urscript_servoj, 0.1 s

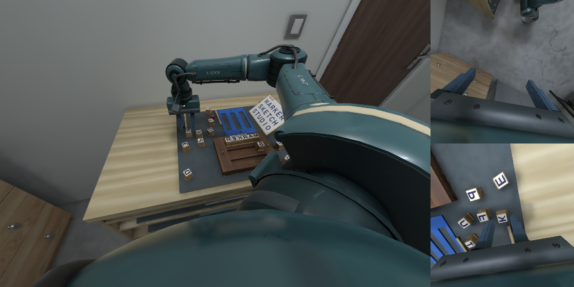R joints 98 57 -101 95 -87 84 -106, 485 -311 67, 1 0 -100, 59 81 1, 36. L joints 100 89 -85 114 -84 102 -82, 349 431 147, 1 -1 -100, -95 30 -1, 110. Torso joints 365. Base. Head -46 46. Camera 85 -58 434, 48 -50 -72, -72 -69 0
servoj([1.7050, 0.9952, -1.7702, 1.6632, -1.5113, 1.4697, -1.8500]) # right
rq_move(172) # right
servoj([1.7406, 1.5576, -1.4915, 1.9876, -1.4662, 1.7823, -1.4330]) # left
rq_move(0) # left
set_torso([0.365])
set_base([0.000, 0.000, 0.0000])
set_head([-0.8059, 0.7982])

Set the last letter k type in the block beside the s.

servoj([1.6745, 0.9961, -1.7790, 1.6618, -1.5304, 1.4377, -1.8595]) # right
set_base([0.000, 0.000, -0.0001])
set_head([-0.8038, 0.7980])
